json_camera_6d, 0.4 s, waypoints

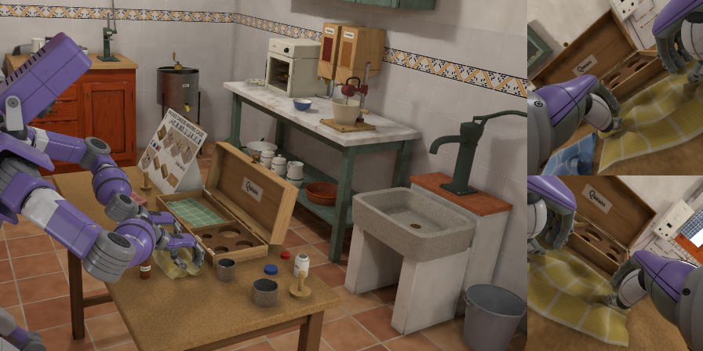R -230 269 1661, 21 84 50, 82 -43 38, 20, tips 15 31 124, 21 65 125, 4 66 125, -12 66 122. L -302 219 1777, 24 83 51, -84 44 -32, 15, tips 15 -33 124, 21 -63 125, 4 -64 125, -12 -64 122. Base. Camera 877, 8 -93 -35
{"right": {"position": [-0.230, 0.269, 1.661], "rotation": [-0.531, -0.331, 0.780, 0.822, -0.427, 0.378], "gripper": 0.020, "thumb": [0.015, 0.031, 0.124], "index": [0.021, 0.065, 0.125], "middle": [0.004, 0.066, 0.125], "ring": [-0.012, 0.066, 0.122]}, "left": {"position": [-0.302, 0.219, 1.777], "rotation": [0.484, 0.349, -0.802, -0.842, 0.436, -0.319], "gripper": 0.015, "thumb": [0.015, -0.033, 0.124], "index": [0.021, -0.063, 0.125], "middle": [0.004, -0.064, 0.125], "ring": [-0.012, -0.064, 0.122]}, "base": [0.000, 0.000, 0.000]}

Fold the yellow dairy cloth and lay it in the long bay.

{"right": {"position": [-0.237, 0.270, 1.657], "rotation": [-0.521, -0.333, 0.786, 0.831, -0.409, 0.377], "gripper": 0.025, "thumb": [0.015, 0.025, 0.125], "index": [0.021, 0.065, 0.126], "middle": [0.004, 0.066, 0.125], "ring": [-0.012, 0.066, 0.122]}, "left": {"position": [-0.310, 0.220, 1.772], "rotation": [0.493, 0.350, -0.797, -0.843, 0.418, -0.338], "gripper": 0.022, "thumb": [0.015, -0.026, 0.125], "index": [0.021, -0.064, 0.126], "middle": [0.004, -0.064, 0.125], "ring": [-0.012, -0.064, 0.122]}, "base": [0.000, 0.000, 0.000]}
